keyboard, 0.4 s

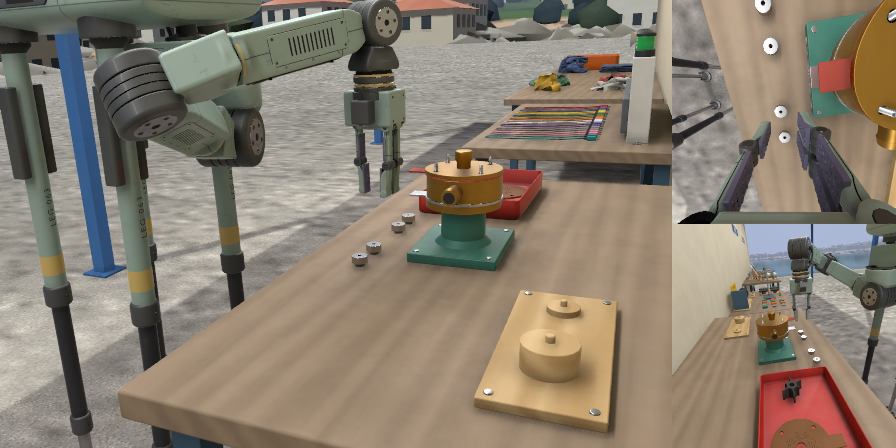R 55 229 992, 0 100 0, 83 0 -55, 33. Base. Camera 350, -1 29 96, 100 5 0

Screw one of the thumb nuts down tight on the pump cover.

> a6 f53 q21
